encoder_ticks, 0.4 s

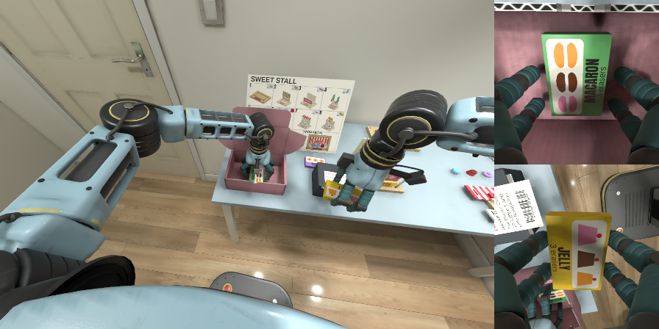R joints -40 132 47 126 -64 72 72, 378 -180 940, 0 0 -100, -98 19 0, 49, tips 19 -31 131, 19 34 131, -19 33 131, -19 -32 131. L joints 90 18 -108 79 -87 72 155, 511 57 783, 0 0 -100, -8 100 0, 69, tips 19 43 131, 19 -42 131, -19 -42 131, -19 42 131. Torso joints 615. Base. Head 12 51. Camera 128 15 1309, 61 13 -78, 21 -98 0
1599,3555,2587,3479,1317,2863,2870,49,19,-31,131,19,34,131,-19,33,131,-19,-32,131,3071,2254,823,2945,1062,2872,3811,69,19,43,131,19,-42,131,-19,-42,131,-19,42,131,615,0,0,2048,2184,2629

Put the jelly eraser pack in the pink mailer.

1599,3555,2587,3479,1317,2864,2870,35,19,-22,129,19,20,128,-19,20,128,-19,-20,129,3074,2255,824,2947,1063,2875,3812,70,19,43,131,19,-43,131,-19,-42,131,-19,42,131,615,0,0,2048,2183,2629
